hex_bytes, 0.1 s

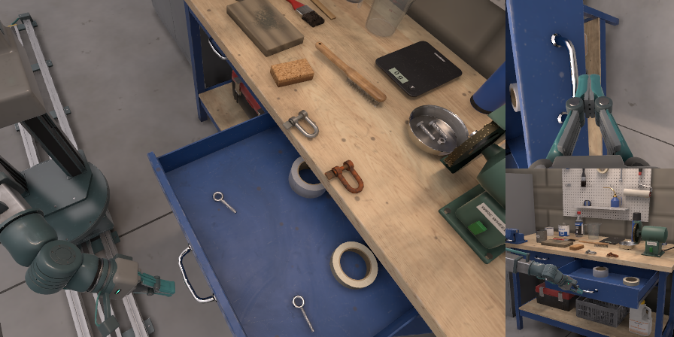R -135 739 123, 77 64 -4, -61 71 -35, 0. Base. Camera 802, 6 86 50, 100 -7 0

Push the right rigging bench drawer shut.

7DC7AC84F800800800FEE800800800
